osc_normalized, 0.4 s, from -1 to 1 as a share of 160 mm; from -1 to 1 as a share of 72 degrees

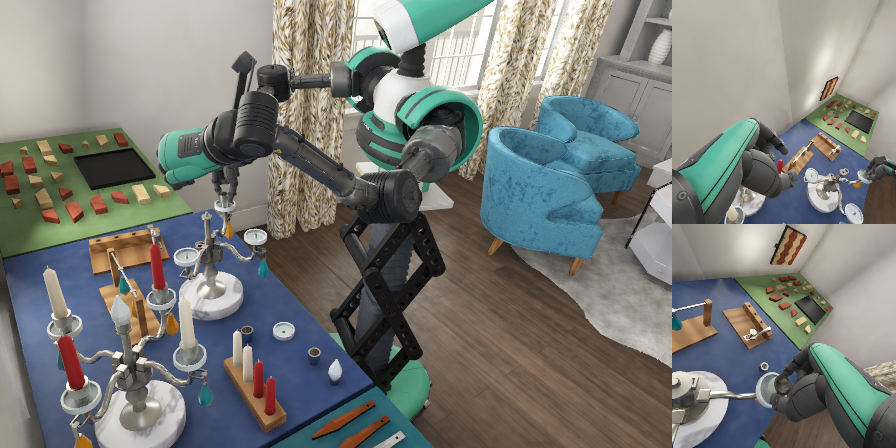R 468 -54 264, 3 5 -100, 59 -81 -2, 14, tips 16 27 124, 15 65 126, 6 45 63, -10 43 56, -22 42 51. L 551 370 552, -13 -68 -72, -98 18 0, 14, tips 15 -26 124, 16 -68 126, 6 -43 74, -10 -40 66, -21 -39 59. Base. Camera 562 1089 891, -29 -80 -52, -95 29 9

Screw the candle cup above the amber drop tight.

[0.003, -0.001, 0.000, -0.006, -0.001, 0.153, 1.00, -0.025, -0.129, 0.037, -0.019, 0.123, 0.033, 0.000, 0.000, 0.000, 0.000, 0.000, 0.000, 0.000, 0.000, 0.000, 0.000, 0.000, 0.000, 0.000, 0.000, 0.000, 0.69, 0.000, 0.000, 0.000, 0.000, 0.000, 0.000, 0.000, 0.000, 0.000, 0.000, 0.000, 0.000, 0.000, 0.000, 0.000, 0.000, 0.000, 0.000]
